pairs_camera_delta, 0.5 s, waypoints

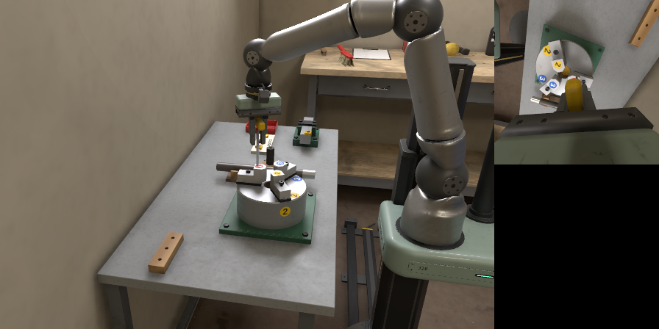R 28 -67 1131, 0 90 44, -98 10 -20, 17. Base. Camera 677, 0 -90 -44

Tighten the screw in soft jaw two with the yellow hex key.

position x=+42 y=+16 z=-33 rotation rx=+0.0 ry=-55.5 rz=-26.9 grip=-17 | base forward=+0 left=+0 turn_left=+0.0
